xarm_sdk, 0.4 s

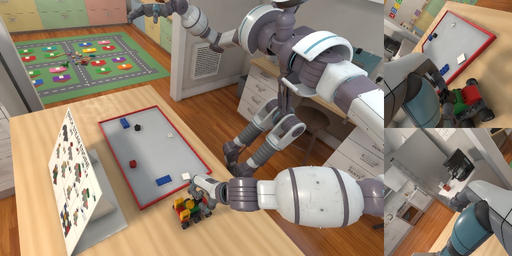R 629 -411 456, 53 81 -25, 82 -57 -9, 119, tips 21 -14 152, 30 130 154, 6 130 155. L 571 411 75, 31 3 -95, -26 96 -5, 14, tips 24 -34 133, 26 -81 135, 9 -56 79. Base. Camera 765 741 783, -29 -68 -67, -95 30 10
right.set_servo_cartesian([628.7, -411.2, 456.5, -160.8, -74.8, 36.9])
right.set_gripper_position(850)
right.move_thumb(21.3, -13.6, 151.9)
right.move_index(29.9, 129.6, 153.6)
right.move_middle(5.8, 130.3, 154.5)
left.set_servo_cartesian([570.6, 410.9, 75.0, -176.8, 17.7, -163.9])
left.set_gripper_position(97)
left.move_thumb(24.4, -34.3, 132.8)
left.move_index(26.0, -80.9, 135.3)
left.move_middle(8.8, -55.6, 79.1)
base.move(0.0, 0.0, 0.0)

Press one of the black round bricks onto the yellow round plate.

right.set_servo_cartesian([628.5, -411.2, 456.8, -160.9, -74.9, 36.9])
right.move_thumb(21.2, -13.5, 151.9)
left.set_servo_cartesian([571.5, 410.9, 75.6, -176.6, 18.0, -164.1])
left.set_gripper_position(123)
left.move_thumb(24.3, -30.0, 133.0)
left.move_index(25.7, -82.6, 134.5)
left.move_middle(8.9, -54.9, 79.6)
base.move(-0.1, 0.0, 0.0)
